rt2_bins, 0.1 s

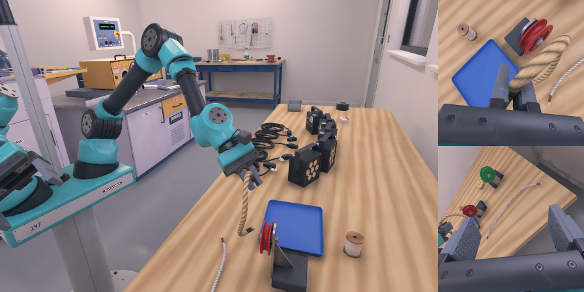R 564 -251 1087, 87 2 -49, -26 -84 -48, 94. L 797 141 993, 70 -12 -70, -50 -79 -36, 10. Camera 1064 -360 1329, -55 74 -38, 81 58 -4

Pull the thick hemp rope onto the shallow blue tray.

0 128 128 128 128 128 128 0 123 124 144 127 127 128 255
